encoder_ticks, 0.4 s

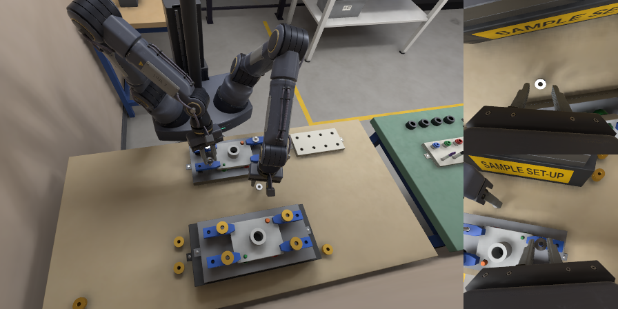R joints -37 17 -3 123 -43 39 58, 388 -60 116, 37 4 -93, 11 -99 0, 24. L joints -20 43 -8 89 -17 55 1, 509 101 40, 0 0 -100, -40 -91 0, 46. Torso joints 513. Base. Camera 769 -155 833, -45 21 -87, 34 94 6
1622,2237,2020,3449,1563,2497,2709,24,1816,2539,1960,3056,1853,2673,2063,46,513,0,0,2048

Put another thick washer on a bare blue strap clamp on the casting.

1623,2239,2016,3455,1557,2489,2715,1,1818,2541,1959,3057,1853,2669,2062,46,513,0,0,2048
